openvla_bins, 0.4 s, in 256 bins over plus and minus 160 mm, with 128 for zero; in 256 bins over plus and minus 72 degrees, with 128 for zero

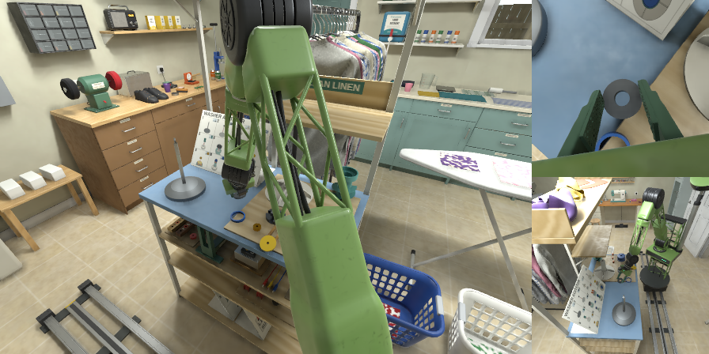R -112 65 1007, -9 37 92, 93 -30 22, 48. Base. Head -17 33. Camera 667, 0 -84 -55

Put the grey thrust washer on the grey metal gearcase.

88 66 105 134 118 133 96 128 128 128 128 128
